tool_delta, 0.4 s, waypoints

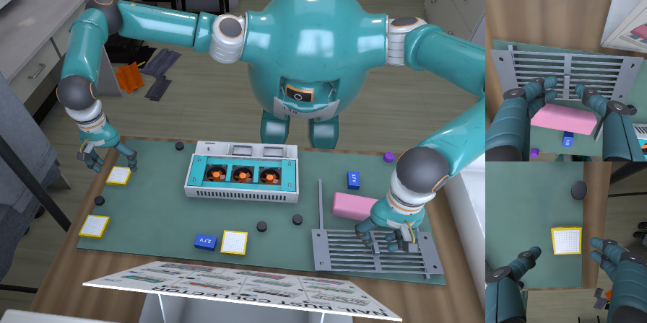R -348 662 562, 1 100 1, -99 1 13, 75, tips 0 -48 145, 12 44 147, -12 44 147. L 263 654 335, 0 100 0, -100 0 5, 26, tips 0 22 145, 12 -21 147, -12 -21 147. Base. Camera 1519, -3 76 65, 100 3 0

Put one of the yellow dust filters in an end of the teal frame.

R500501520500500500487t500506500i500492500m500492500 L500500500500500499501t500500501i500500500m500500500 B500500500
